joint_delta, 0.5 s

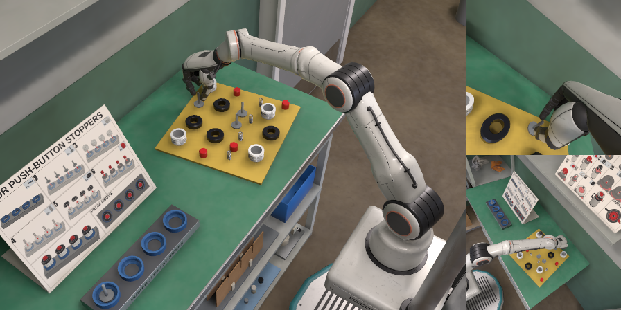R joints 14 41 66 6 39 -35, 856 -142 61, 6 0 -100, 100 0 6, 7, tips 21 46 177, 22 87 178, 9 62 105, -14 57 94, -30 55 85. Torso joints 373. Base. Camera 15 884 1201, 38 -56 -74, -83 -56 0

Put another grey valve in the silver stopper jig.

R500499502501498500493t500506500i501495500m500500499r500500499l500500500 B500500500
